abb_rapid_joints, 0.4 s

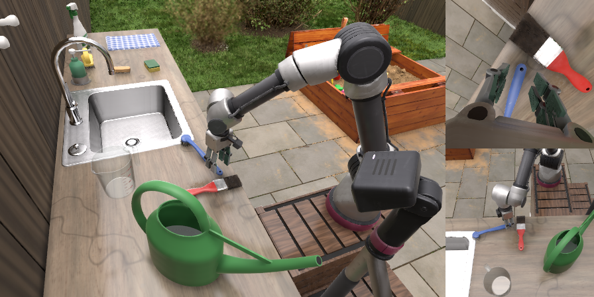R joints -64 21 110 0 48 43, 542 339 51, -1 0 -100, -36 93 0, 50. Camera -98 604 760, 67 -30 -68, -35 -93 6
MoveAbsJ [-63.8,21.5,110.4,0.5,48.1,42.6], vmax, fine, tool0;
g_MoveTo 50.5;

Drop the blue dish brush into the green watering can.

MoveAbsJ [-63.7,24.2,112.0,0.5,43.8,42.5], vmax, fine, tool0;
g_MoveTo 42.5;
